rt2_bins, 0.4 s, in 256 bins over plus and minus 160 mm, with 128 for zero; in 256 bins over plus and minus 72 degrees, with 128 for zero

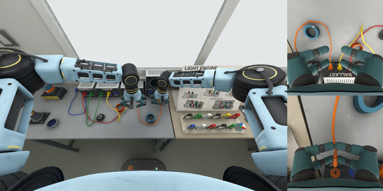R 497 -109 33, 1 1 -100, -2 100 1, 0, tips 19 -7 106, 19 7 106, -19 11 106, -19 -11 106. L 421 53 126, 0 0 -100, 0 100 0, 23, tips 19 20 109, 19 -20 109, -19 -20 109, -19 19 109. Base. Head 0 52. Camera 129 0 590, 61 0 -79, 0 -100 0

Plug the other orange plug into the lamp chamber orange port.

0 143 128 128 128 128 128 255 128 128 128 128 128 128 128 128 128 128 128 128 128 128 128 128 128 128 202 128 128 128 128 128 128 128 128 128 128 128 128 128 128 128 128 128
